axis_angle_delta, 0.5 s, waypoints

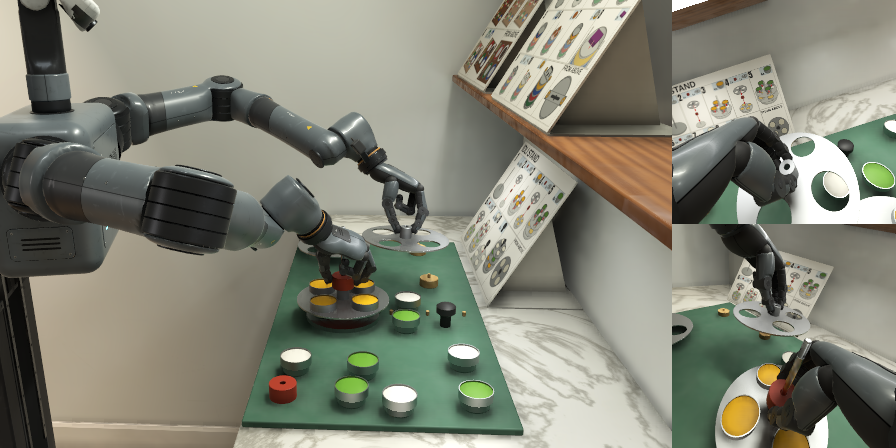R 538 -31 97, 0 36 -93, 100 1 0, 35, tips 16 20 124, 26 71 125, 6 72 125, -14 43 56. L 681 56 159, -3 -34 -94, -100 8 0, 14, tips 17 -30 123, 25 -63 125, 6 -60 124, -14 -42 56. Base. Camera 344 -1139 561, 15 94 -31, 99 -16 0

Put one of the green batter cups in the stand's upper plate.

right position: -0.2 -1.1 1.2; rotation: -0.76 -0.30 0.58 0.8; gripper: 5.1; thumb: 0.0 -1.0 0.0; index: 0.1 1.0 0.0; middle: 0.0 1.0 0.0; ring: 0.0 -0.1 0.4
left position: -3.1 -1.7 4.5; rotation: 0.38 -0.71 -0.59 1.6; gripper: 0.0; thumb: 0.2 -1.8 -0.6; index: -0.1 1.1 -0.4; middle: 0.0 0.8 -0.4; ring: 0.0 0.0 0.0
base: 0.0 0.0 0.0
